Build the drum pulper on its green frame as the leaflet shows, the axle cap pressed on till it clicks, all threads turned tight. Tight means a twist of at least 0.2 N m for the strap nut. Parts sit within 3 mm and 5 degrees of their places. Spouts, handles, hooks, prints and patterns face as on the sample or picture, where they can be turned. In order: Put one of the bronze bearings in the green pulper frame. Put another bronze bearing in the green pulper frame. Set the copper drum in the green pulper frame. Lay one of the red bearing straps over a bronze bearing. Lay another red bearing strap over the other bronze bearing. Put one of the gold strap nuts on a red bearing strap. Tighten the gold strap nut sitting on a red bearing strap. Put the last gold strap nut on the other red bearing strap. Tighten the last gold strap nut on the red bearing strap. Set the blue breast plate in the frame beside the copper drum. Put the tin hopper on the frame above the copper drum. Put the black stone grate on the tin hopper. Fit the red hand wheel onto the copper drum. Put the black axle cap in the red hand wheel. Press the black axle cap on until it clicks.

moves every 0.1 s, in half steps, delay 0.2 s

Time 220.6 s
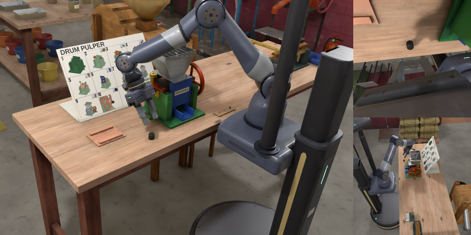C531 R491678533541587473555500583047e536576552

hold
hold
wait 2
R504514500
R506528499
R508538499
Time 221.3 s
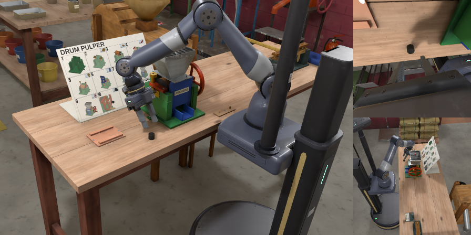C531 R491680533540588473556500583047e535577552

R506540499500498500500
R502538500
R500536500
R502526500
R502518500
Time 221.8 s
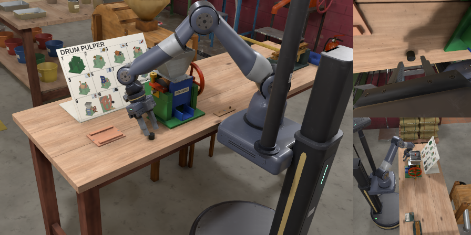C531 R492689533541587474555500584047e532581552

hold
hold
R500500500500500500460
R500502500500500500460
R502502500500500500460
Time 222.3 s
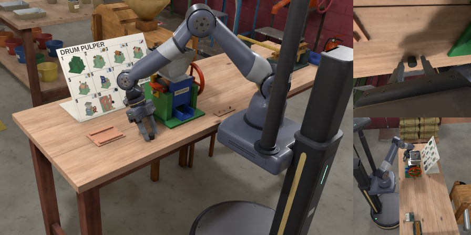C531 R492692533541587474555500584047e530583552

hold
hold
hold
R500500502500500500463
hold
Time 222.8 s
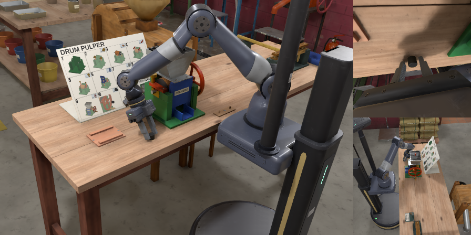C531 R492692532541587474555500584028e530583551

hold
R502502500
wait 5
R502502502
hold
hold
hold
R502488500
R504470502500502500500
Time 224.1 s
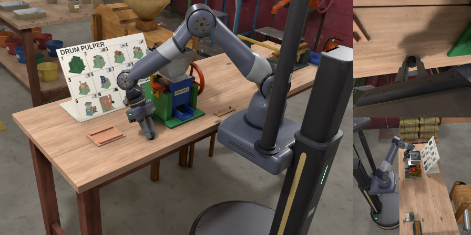C531 R492692533541587474555500584023e530583552

R514448503500506502500
R527432505502510502500
R543420510507524505500
R554422515509536507500
R556430516507548507500
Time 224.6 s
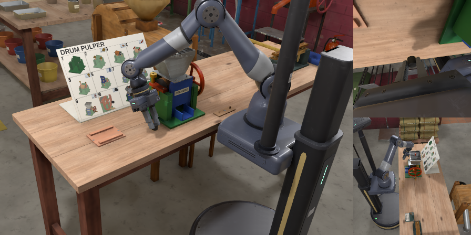C531 R498677534536589472563499578023e541570553

R552444517507554507500
R546454519507556507500
R542460520503556508500
R540464522501556508500
R543464524499558506500
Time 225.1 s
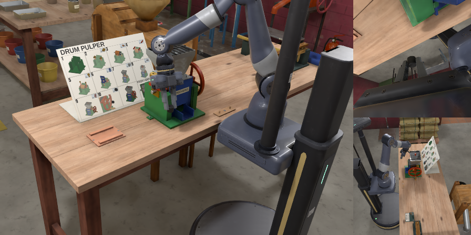C531 R510663538515593465590501543023e563555556

R541466526494556505500
R541468528492556505500
R541470530490556505500
R541472532488556505500
R542474534486556503500
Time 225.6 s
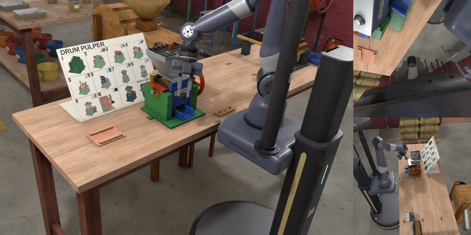C531 R521653545489591460599507490023e590547557

R540476536482554504500
R540478538480552504500
R538478540478552504500
R538480542474552505500
R536484543472550503500
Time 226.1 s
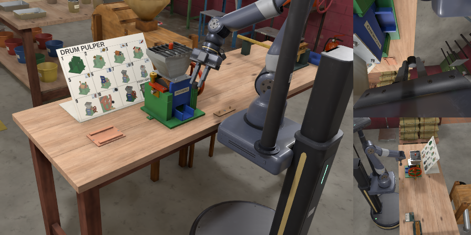C531 R532645556464583458580505440023e612547551

R535488545470548503500
R535490551468546503500
R534492553466546503500
R534494553464544504500
R532498555460542504500
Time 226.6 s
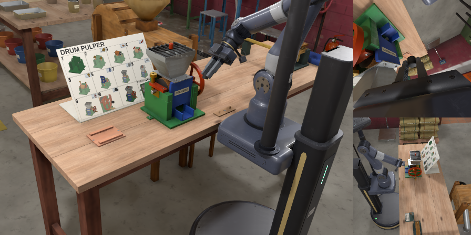C531 R542641568441569458545485412023e616549539

R528500557458540504500
R524504558458538504500
R524508560456536504500
R522510560454534507500
R518514558452532507500
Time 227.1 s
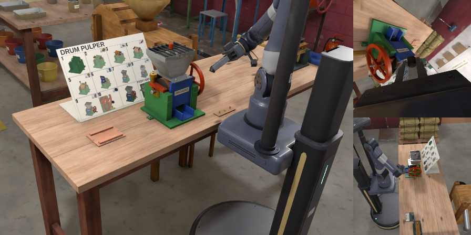C531 R550640585421549463508448415023e603546555

R514518561452530507500
R510520561451528509500
R506524560449524509500
R502528558449522509500
R496536563449522511500
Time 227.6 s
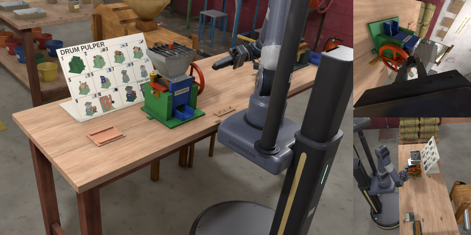C531 R554644600410528468494418444023e604550580

R489544565447520511500
R474556563451514511500
R461564556459510510500
R451560535471508507500
R449546511484506504500
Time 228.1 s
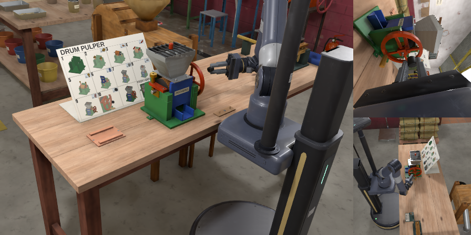C531 R548658618403503476499400492023e605572619

R459526494
R475512490
R489504491500500500500
hold
hold
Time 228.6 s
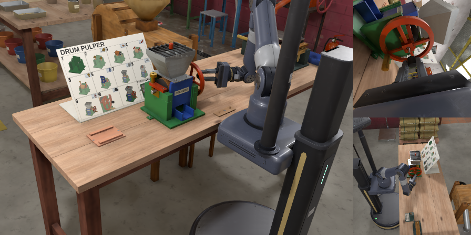C531 R539664618402500478500400500023e597580626

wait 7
R498502498
hold
R500502500
hold
hold
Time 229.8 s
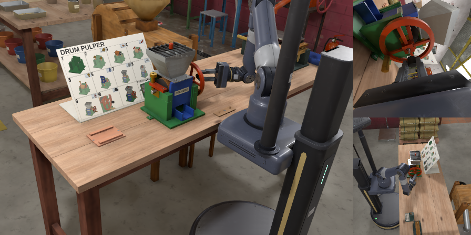C531 R539664618402500478500400500023e597580625

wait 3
R498502498
R497502494
R495504490
R491504489
R489504487
R489504487
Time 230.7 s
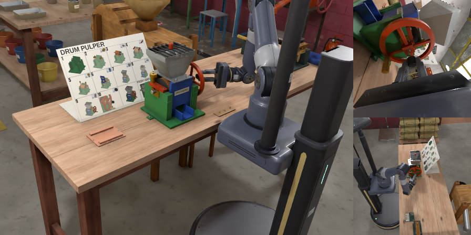C531 R538664617402500478500400500023e596580626

R489504487
R491502489
R491502491
R491502491
R489502491
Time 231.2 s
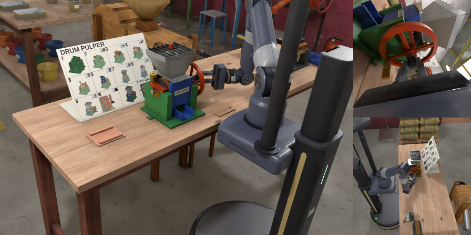C531 R535665614402500478500400500023e593580625

R491502493
R493502495
R495502494
R495502494
hold
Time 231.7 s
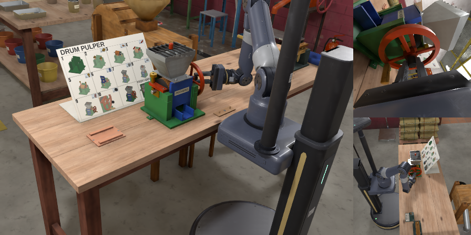C531 R534665612402500478500400500023e591580625

hold
R493502493
R491502491
R487502491500500500500
R483502488
R480502486
R478502486
hold
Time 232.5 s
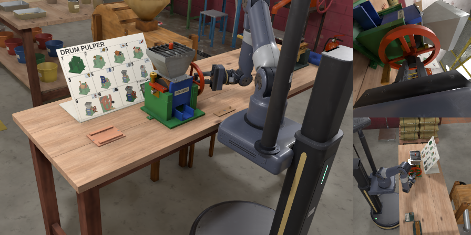C531 R533665612402500479500400500023e591580625

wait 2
R483502488
R487502491
R493502495
R498502498
R502502500
R504502500
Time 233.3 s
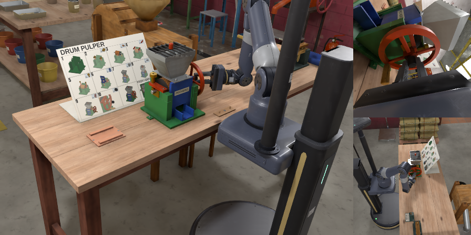C531 R533665612402500479500400500023e591580625

R504502502
R506502501
hold
hold
hold
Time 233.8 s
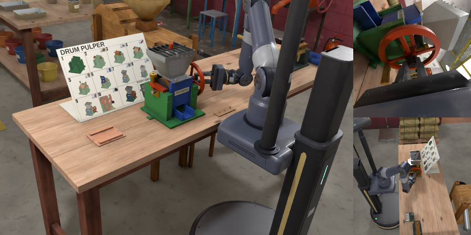C531 R534665612402500479500400500023e591581625

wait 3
R504502500
R502502496
R501500494
hold
R500500496500498498500
R500500496
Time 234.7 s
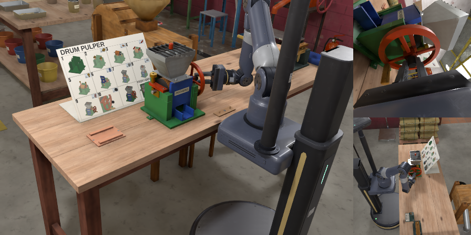C531 R534665612402500479500400500023e592580625

R500500496500498500500
hold
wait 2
R500500498500498500517
hold
hold
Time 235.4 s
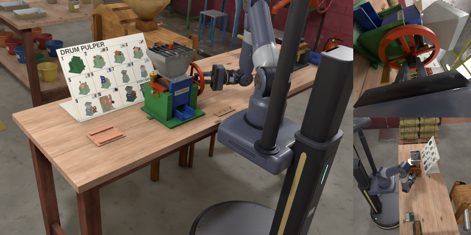C531 R534665612402500479500400501023e591580625

hold
hold
hold
R510502501
R521502504
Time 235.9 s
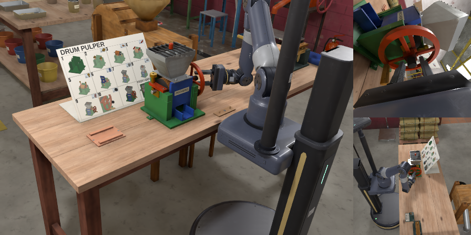C531 R534664611402500479500400501040e591580625

R533500509
R545496511
R550480517
R546462521
R539448524
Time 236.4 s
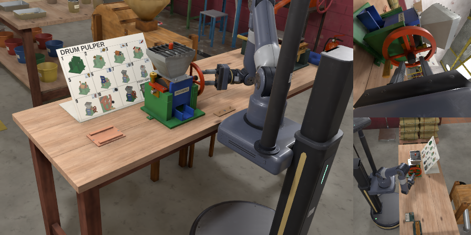C531 R541664613402500479500400501040e598580625

R532446523
R524454518
R513472513
hold
R502498502
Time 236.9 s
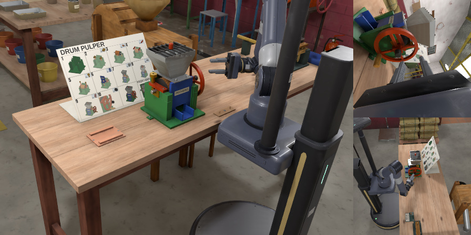C531 R551651620402500479499400501040e607568614

hold
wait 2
R496512496502500500506
R491524491
R484540485
R480556482
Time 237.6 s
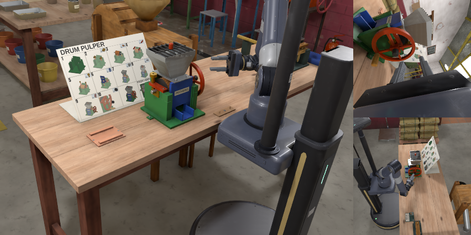C531 R551650620402500479500400500043e607568614

R474558481
R472548481
R470532485500500500500
R469516489
R467506491
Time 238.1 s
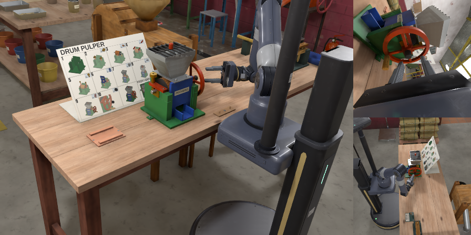C531 R544664615402500479500400500046e601580626

R469502493
R471502493
R473502493
R479502496
R488502497
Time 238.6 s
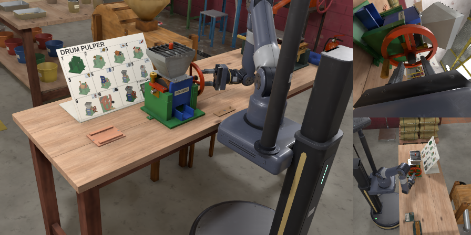C531 R537665613402500478500400500046e594580626

hold
hold
R500502500500500500460
R500502500500500500460
R500500500500500500460
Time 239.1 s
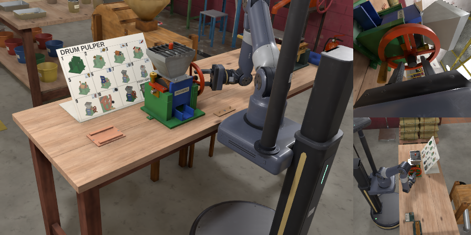C531 R533665612402500479500400500046e591580625

R500500498500500500466
R500502498
hold
hold
hold
R502500498511500509500
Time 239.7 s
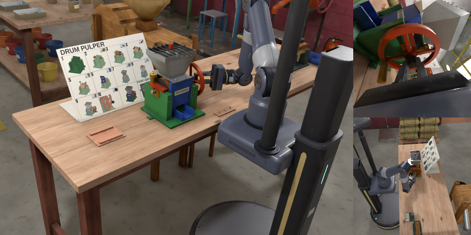C531 R533665612402500479500400500023e591580625

R502500498520500516500
R502500498518500516500
R502502500513500511500
R502502500507500505500
hold
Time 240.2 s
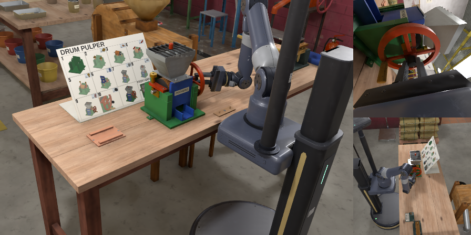C531 R534665612403493478509401489023e591584628

hold
hold
hold
R502502498
hold
R502502496
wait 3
R502502498500498500517
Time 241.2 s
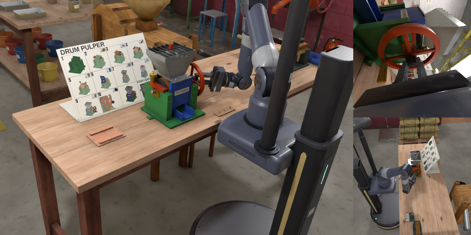C531 R534665612403492479511401487023e590585629

hold
hold
hold
hold
hold
hold
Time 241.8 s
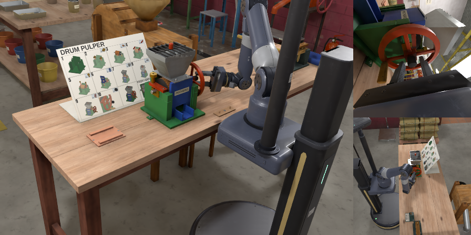C531 R534665612403492478511401487040e591585629

hold
R508502501
R518502502
R533502507
R545498511
R550484519
R546466521
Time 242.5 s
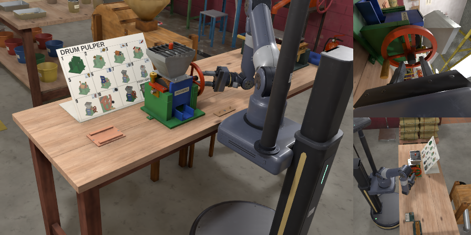C531 R540664613403492478511401487040e598585629

R538450522
R533444525
R522456520
R513474511
R507488505
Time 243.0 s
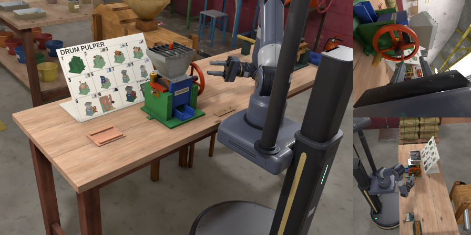C531 R550653619403492478511401487040e606575622

hold
hold
hold
hold
hold
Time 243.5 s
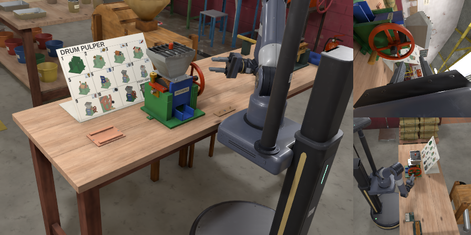C531 R551650620403492478511401487040e608572619

hold
hold
hold
hold
hold
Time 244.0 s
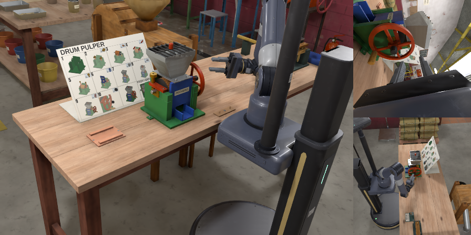C531 R551650620403492478511401487040e607572619

done
